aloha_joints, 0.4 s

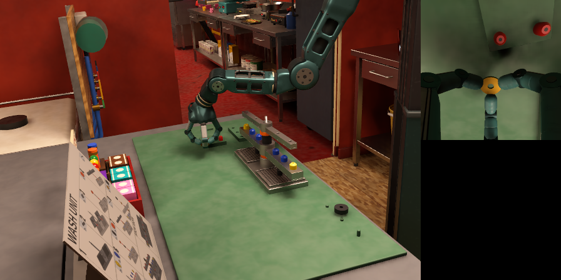R joints -9 20 77 -17 -60 -153, 557 50 920, 0 0 -100, -97 23 0, 24, tips 0 -21 136, 18 10 136, -17 10 136. Torso joints 830. Base. Camera 184 1394 1487, 24 -90 -37, -97 -22 -9
[-0.163, 0.348, 1.336, -0.296, -1.043, -2.676, 0.16, 0.000, -0.021, 0.136, 0.018, 0.010, 0.136, -0.017, 0.010, 0.136, 0.830, 0.000, 0.000, 0.000]

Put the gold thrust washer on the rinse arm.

[-0.246, 0.249, 1.761, -0.293, -1.370, -2.724, 0.06, 0.000, -0.020, 0.135, 0.014, 0.009, 0.134, -0.013, 0.008, 0.134, 0.830, 0.000, 0.000, 0.000]
